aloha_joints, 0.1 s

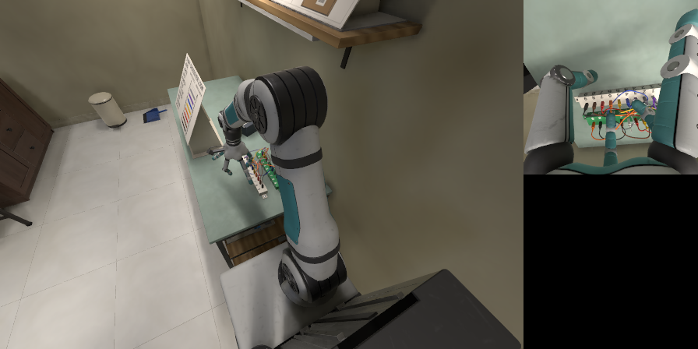R joints -1 23 107 0 49 64, 572 13 130, 0 0 -100, 45 -89 0, 74, tips 0 -45 147, 111 -36 131, 27 37 146, -26 36 147, -112 -37 130. Torso joints 640. Base. Head -25 51. Camera 12 154 780, 57 -27 -78, -42 -91 0
[-0.023, 0.408, 1.867, 0.003, 0.863, 1.123, 0.47, 0.000, -0.045, 0.147, 0.111, -0.036, 0.131, 0.027, 0.037, 0.146, -0.026, 0.036, 0.147, -0.112, -0.037, 0.130, 0.640, 0.000, 0.000, 0.000, -0.438, 0.893]

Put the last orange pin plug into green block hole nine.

[-0.050, 0.341, 1.880, 0.003, 0.917, 1.150, 0.47, 0.000, -0.045, 0.147, 0.112, -0.037, 0.130, 0.027, 0.037, 0.147, -0.027, 0.037, 0.147, -0.113, -0.037, 0.129, 0.640, 0.000, 0.000, 0.000, -0.438, 0.893]
